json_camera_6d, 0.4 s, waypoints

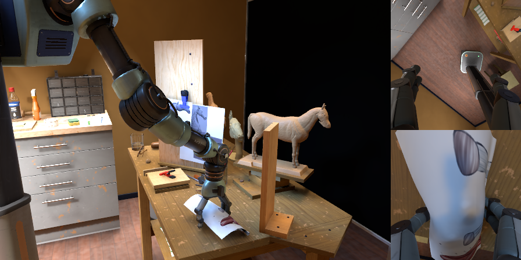R 57 301 1021, -2 97 22, 81 -11 58, 83, tips 0 -50 146, 12 50 147, -12 49 147. L -686 -341 1247, 1 97 25, 90 10 -42, 126, tips 0 75 145, 12 -74 147, -12 -74 147. Camera 1353, -1 -97 -25
{"right": {"position": [0.057, 0.301, 1.021], "rotation": [-0.588, -0.195, 0.785, 0.809, -0.113, 0.577], "gripper": 0.083, "thumb": [0.000, -0.050, 0.146], "index": [0.012, 0.050, 0.147], "middle": [-0.012, 0.049, 0.147]}, "left": {"position": [-0.686, -0.341, 1.247], "rotation": [0.427, -0.232, 0.874, 0.904, 0.097, -0.416], "gripper": 0.126, "thumb": [0.000, 0.075, 0.145], "index": [0.012, -0.074, 0.147], "middle": [-0.012, -0.074, 0.147]}}

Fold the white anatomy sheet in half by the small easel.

{"right": {"position": [0.051, 0.303, 1.017], "rotation": [-0.587, -0.195, 0.785, 0.809, -0.112, 0.577], "gripper": 0.102, "thumb": [0.000, -0.061, 0.145], "index": [0.012, 0.060, 0.147], "middle": [-0.012, 0.060, 0.146]}, "left": {"position": [-0.687, -0.341, 1.247], "rotation": [0.427, -0.233, 0.873, 0.904, 0.097, -0.416], "gripper": 0.126, "thumb": [0.000, 0.075, 0.145], "index": [0.012, -0.074, 0.147], "middle": [-0.012, -0.074, 0.147]}}
